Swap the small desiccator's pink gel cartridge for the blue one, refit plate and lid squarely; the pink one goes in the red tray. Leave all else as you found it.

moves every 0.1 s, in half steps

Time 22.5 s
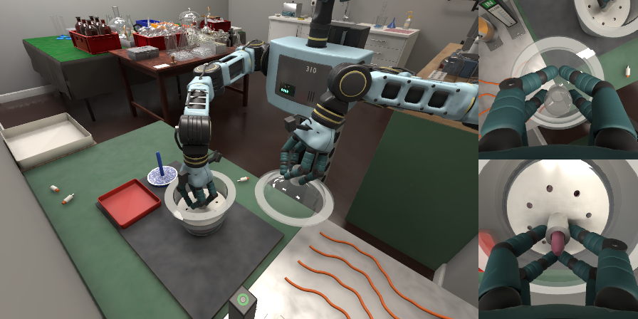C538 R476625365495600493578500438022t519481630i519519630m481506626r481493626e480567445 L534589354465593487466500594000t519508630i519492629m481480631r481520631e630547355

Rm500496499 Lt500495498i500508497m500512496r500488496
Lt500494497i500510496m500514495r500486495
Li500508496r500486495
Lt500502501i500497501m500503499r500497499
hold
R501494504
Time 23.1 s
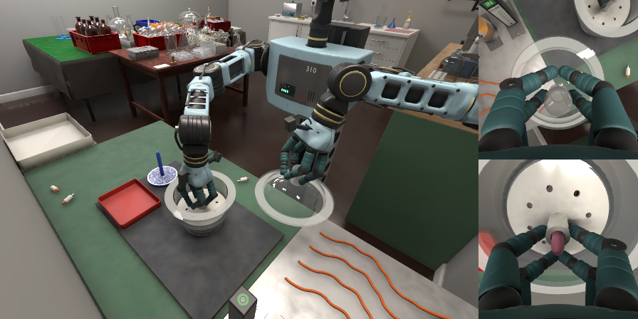C538 R476625365495600493578500438022t519481630i519519631m481506627r481493627e480567445 L534589354465593487466500594000t519508630i519492629m481480631r481520631e630547355

R501482504 Lt500498499i500502499m500507498r500493498
R501464504e500478500 Lt500495498i500508497m500512496r500488496
R501434506e499462496 Lt500494497i500509496m500514495r500486495
R501408506 Li500508496m500514495r500486495
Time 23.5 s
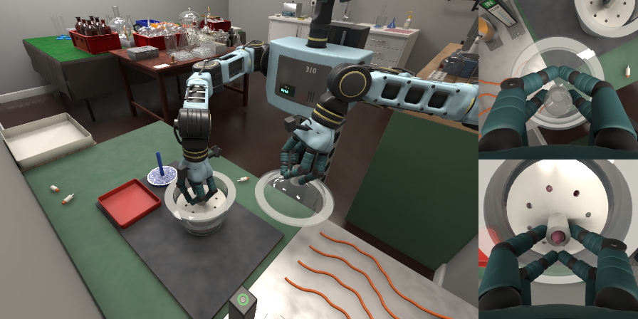C538 R476619365494600493578500438022t519481630i519519631m481506627r481493627e480565446 L534589354465593487466500594000t519506629i519494629m481481631r481519631e630547355

R499386506 Lt500502501i500498501m500503499r500497499
R494384511 Li500497501
R479402525
R460430542 Lt500499499i500501499m500507498r500493498
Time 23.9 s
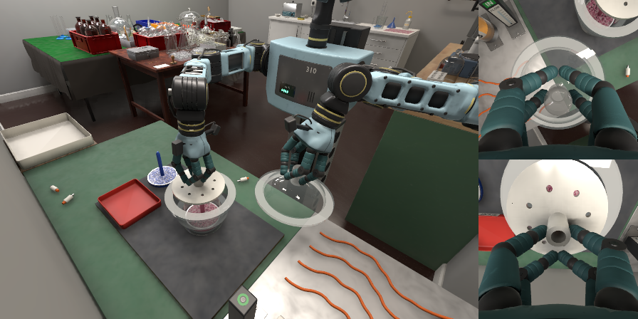C538 R475603365494600493578500438022t519481630i519519631m481506627r481493627e479557446 L534589354465593487466500594000t519508630i519492629m481480631r481520631e630547355

R434460566 Lt500495498i500508497m500512496r500488496
R415480583 Lt500494497i500510496m500514495r500486495
R400492597e427504583 Li500508496m500514495r500486495
R396498600e434502590 Lt500502501i500497501m500503499r500497499
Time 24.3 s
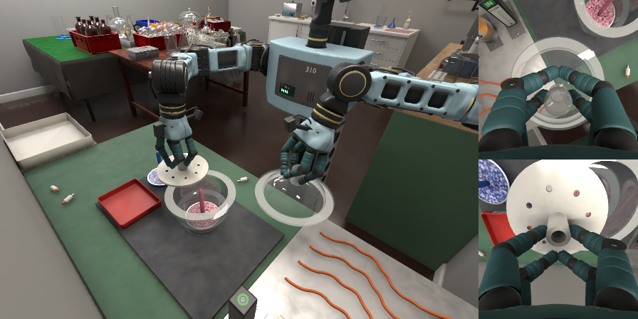C538 R460599378494600493578500438022t519481630i519519631m481506627r481493627e469556457 L534589354465593487466500594000t519506629i519494629m481481631r481519631e630547355

R395498602
R395498602
R395498604 Lt500499499i500502499m500507498r500493498
R395498604 Lt500495498i500508497m500512496r500487496
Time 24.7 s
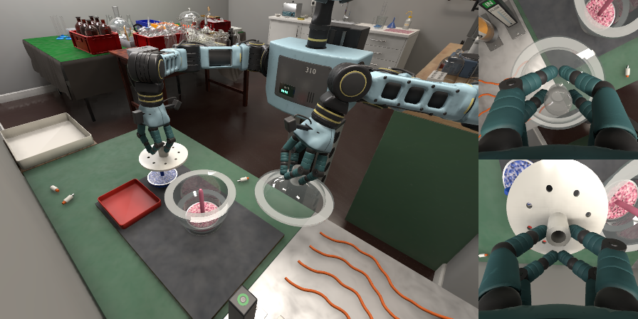C538 R443599394495600493578500438022t519481630i519519631m481506627r481493627e459556471 L534589354465593487466500594000t519508629i519492629m481480631r481520631e630547355

R395498604 Lt500494497i500510496m500514495r500486495
R393498601e478498569 Li500508496m500514495r500486495
R395498602 Lt500502501i500497501m500503499r500497499
R395496602 Lm500503499
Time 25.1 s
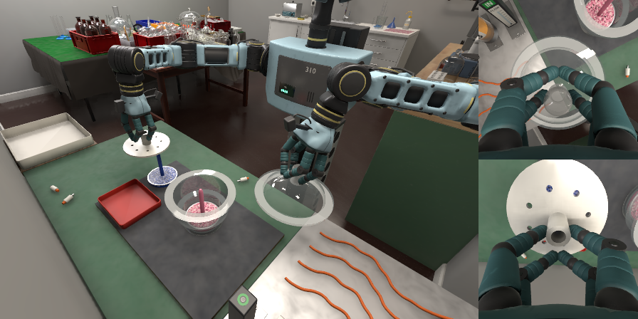C538 R426599409495600493578500438022t519481630i519519631m481506627r481493627e455557484 L534589354465593487466500594000t519507629i519493629m481480631r481520631e630547355

R395496602
R395498602 Lt500498499i500502499m500507497r500493497
R398508598 Lt500495498i500508497m500513496r500488496
R407522590 Lt500494497i500509496m500515495r500486495
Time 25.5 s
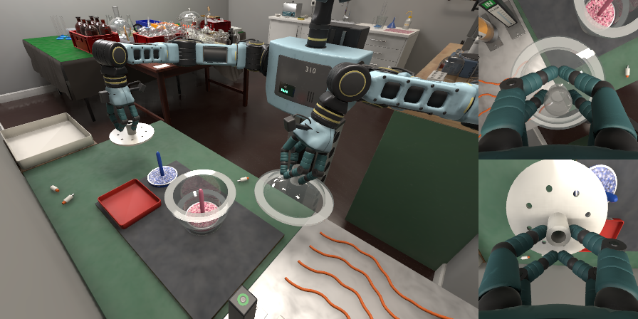C538 R409600425495600493578499438022t519481630i519519631m481506627r481493627e453557492 L534589354465593487466500594000t519507629i519494629m481480631r481520631e630547355

R424544574 Li500508496m500514495
R443568557 Lt500502501i500498501m500503499r500497499
R465596537e499528508 Li500497501
R482618521
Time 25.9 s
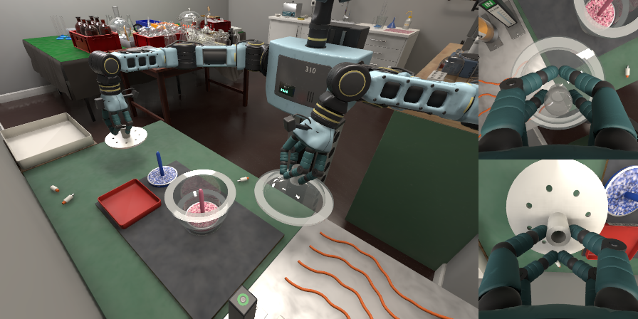C538 R400611433495600493578500438022t519481630i519519631m481506627r481493627e453561495 L534589354465593487466500594000t519508630i519492629m481480631r481521631e630547355

R494626509 Lt500499499i500501499m500507498r500493498
R501620504 Lt500495498i500508497m500512496r500487496
R504596503 Lt500494497i500510496m500514495r500485495
R504568503i500481492 Li500508496r500486495
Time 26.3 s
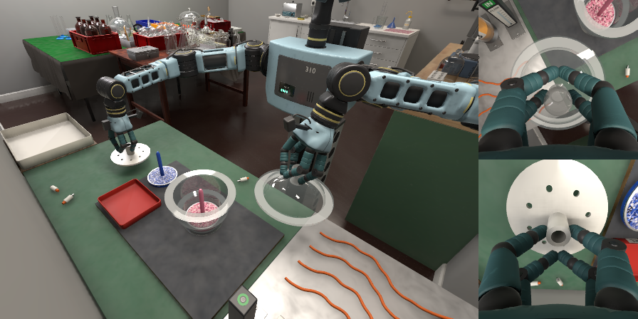C538 R399630434495600493578500438022t519481630i519519631m481506627r481493627e453568495 L534589354465593487466500594000t519506629i519494629m481480631r481519631e630547355

R504536503 Lt500502501i500497501m500503499r500497499
hold
hold
Lt500498499i500502499m500507497r500493497
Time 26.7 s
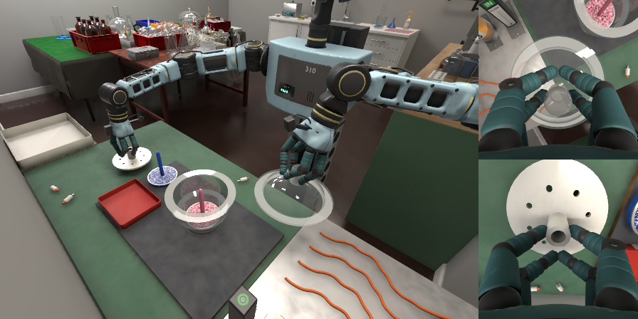C538 R399633434494600493578500438022t519481630i519519631m481506627r481493627e454570495 L534589354465593487466500594000t519508630i519492629m481479631r481520631e630547355

Lt500495498i500508497m500513496r500488496
Lt500494497i500509496m500515495r500486495
Li500508496m500514495
Lt500502501i500498501m500503499r500497499
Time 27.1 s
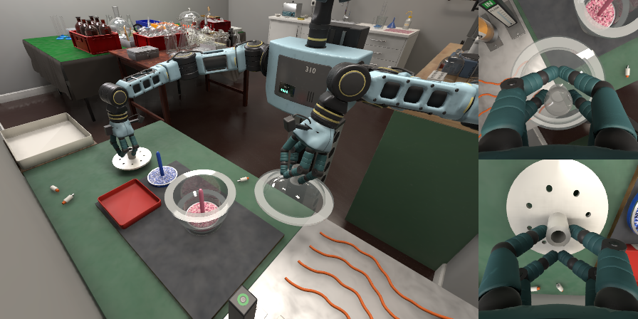C538 R399633434495600493578500438022t519481630i519519631m481506627r481493627e454570495 L534589354465593487466500594000t519506629i519494628m481481631r481520631e630547355

R504496501 Li500497501
hold
R506496501 Lt500499499i500501499m500507498r500493498
R504496501 Lt500495498i500508497m500512496r500487496
Lt500494497i500510496m500514495r500485495
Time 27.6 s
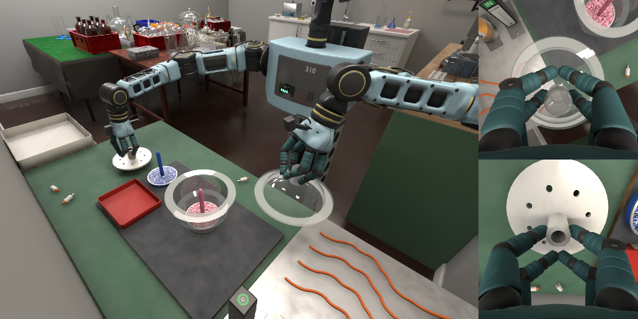C538 R400633433494600493578500438022t519481630i519519631m481506627r481493627e454570495 L534589354465593487466500594000t519508629i519492629m481480631r481520631e630547355

Li500508496r500486495
Lt500502501i500497501m500503499r500497499
hold
R504502503
R504512503 Lt500499499i500502499m500507498r500493498
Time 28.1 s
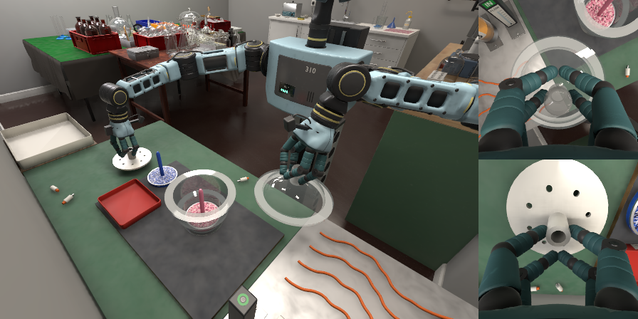C538 R400633433494600493578500438022t519481630i519519631m481506627r481493627e454570495 L534589354465593487466500594000t519508630i519492629m481479631r481520631e630547355

R504524503 Lt500495498i500508497m500513496r500488496
R504534501 Lt500494497i500510496m500515495r500486495
R504536501 Li500508496m500514495
R504532501 Lt500502501i500497501m500503499r500497499
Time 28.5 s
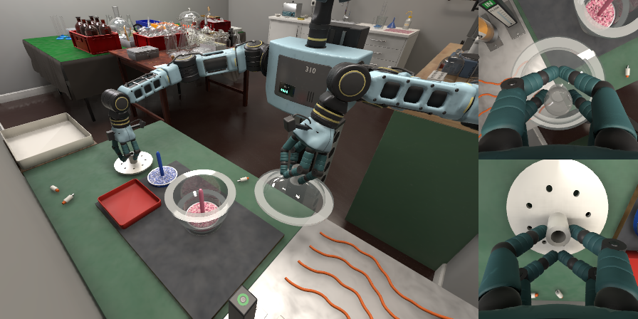C538 R400639433495600493578500438022t519481630i519519631m481506627r481493627e454572494 L534589354465593487466500594000t519506629i519494628m481481631r481520631e630547355

R504522503 Lr500497499
hold
Lt500498499i500502499m500507497r500493497
R502498502 Lt500495498i500508497m500512496r500487496
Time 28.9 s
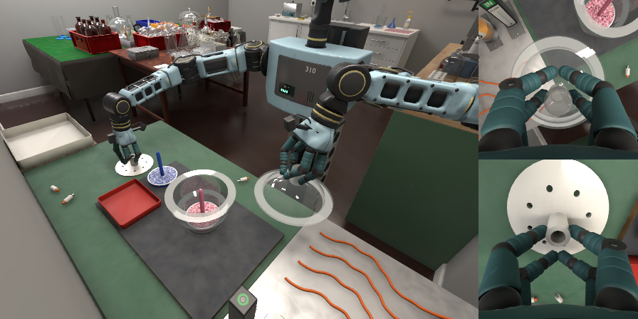C538 R400641433495600493578500438021t519481630i519519631m481506627r481493627e454573493 L534589354465593487466500594000t519507629i519492629m481480631r481520631e630547355

Lt500494497i500509496m500514495r500485495
Li500508496r500486495
Rt500510497i500482493 Lt500502501i500498501m500503499r500497499
Rt500505499i500491497m500498499r500502499 Li500497501
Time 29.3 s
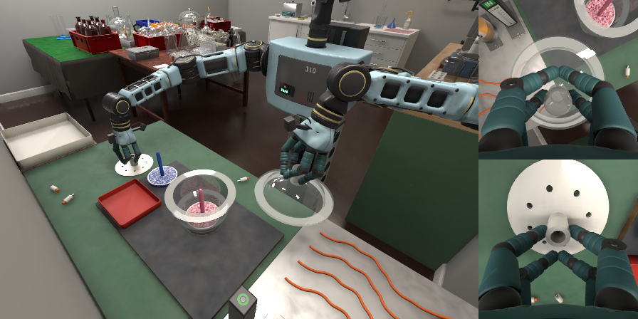C538 R400641433495600493578500438022t519481630i519519631m481506627r481493627e454573493 L534589354465593487466500594000t519507629i519493629m481480631r481520631e630547355

Rt500499500i500501500m500501500r500499500
Rt500498500i500503500m500502500r500498500 Lt500499499i500501499m500507498r500493498
Rt500496500i500504500m500504501r500496501 Lt500495498i500508497m500513496r500488496
Rt500492500i500508500m500514502r500487502 Lt500494497i500509496m500515495r500486495
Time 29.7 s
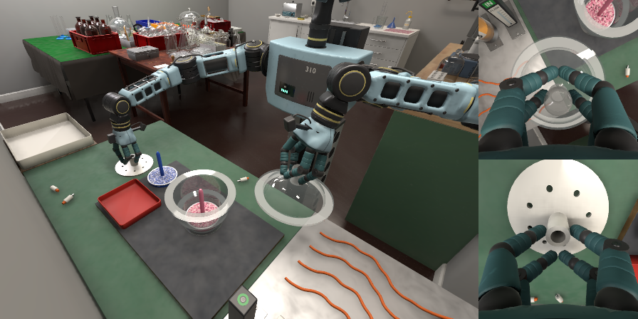C538 R400641433495600493578500438028t519478631i519522631m481509627r481490627e454573493 L534589354465593487466500594000t519507629i519494629m481480631r481520631e630547355

Ri500506500m500516503r500485503 Lm500514495r500486495
Rt500497500i500504500m500515503r500486503 Lt500502501i500497501m500503499r500497499
Rm500510502r500491502 Lr500497499
R502490502r500494501
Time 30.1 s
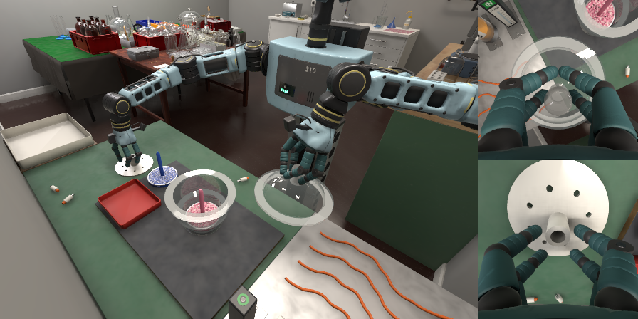C538 R400641433495600493578500438038t519473631i519527631m481525630r481476630e454573493 L534589354465593487466500594000t519508630i519492629m481480631r481521631e630547355

R502476502 Lt500499500i500502500m500507498r500493498
R502448502 Lt500495498i500508497m500513496r500487496
R504416503 Lt500494497i500510496m500514495r500485495
R504388501m500501500 Li500508496m500514495r500486495
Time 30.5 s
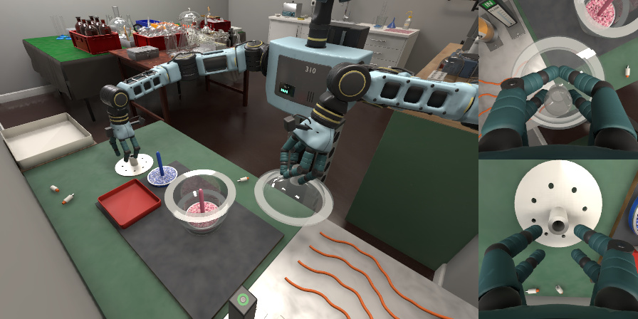C538 R400633433494600493578500438038t519473631i519527631m481526631r481473631e454571495 L534589354465593487466500594000t519506629i519494629m481481631r481519631e630547355

R508370499t500501500i500499500m500499500e495448507 Lt500502501i500497501m500503499r500497499
R518370489t500505500i500495500m500496500r500504500e498448502 Lt500502501
R537384476498500502500e496456499
R560412456495500503500t500504500m500496500e498470500 Lt500498499i500502499m500507498r500493498
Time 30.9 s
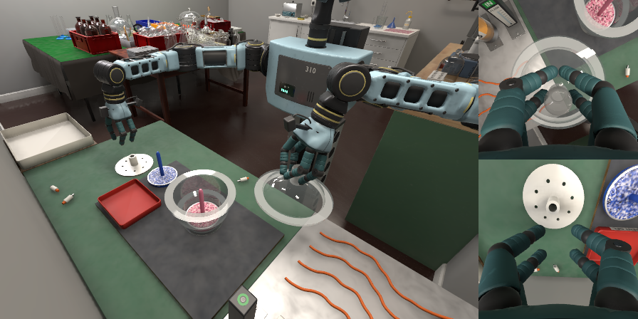C538 R402615432494600493578500438031t519477631i519524631m481524631r481476631e453563496 L534589354465593487466500594000t519508630i519492630m481479631r481521631e630547355

R584444437493500505500t500501500m500498500e498482500 Lt500495497i500508496m500513495r500487495
R602470424493500505500t500505499i500492498m500492498r500508499 Lt500494497i500509495m500515494r500485494
R612486416491500505500t500502500i500497500m500497500r500502500 Li500508496m500514495r500486495
R617496412491500505500t500506499i500491498m500492498r500508498 Lt500502501i500498501m500503499r500497499
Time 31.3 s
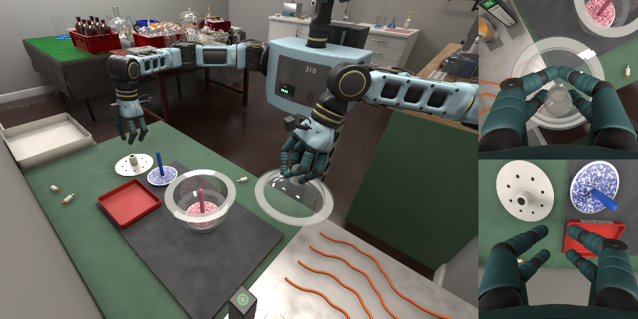C538 R418608419490599489578501437022t519481630i519518630m481518630r481481630e453561496 L534589354465593487466500594000t519506629i519494628m481481631r481519631e630547355

R617500410491500505500t500498501i500503501m500503501r500498501 Li500497501
R619500411491498505500 Lt500502501
R619500411491498507500e508502444 Lt500499500i500502500m500507498r500493498
R619498411491498507500e511498437 Lt500495498i500508497m500513496r500487496
